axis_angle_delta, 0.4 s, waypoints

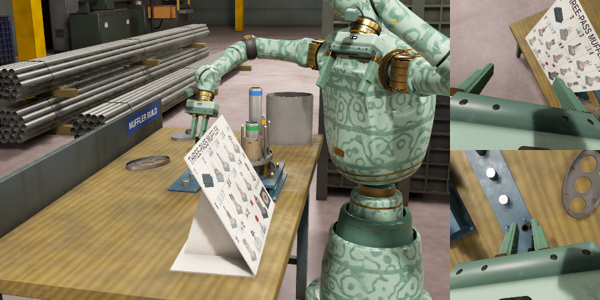R 552 -290 107, 30 28 -91, 68 -74 0, 24. L 442 448 388, 50 16 -85, 30 -95 0, 110. Base. Camera 1129 1540 602, -33 -90 -28, -94 35 -1

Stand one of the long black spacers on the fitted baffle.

right position: 0.0 0.0 -0.7; rotation: 0.36 -0.93 -0.05 0.1
left position: 0.0 0.0 0.0
base: 0.0 0.0 0.0
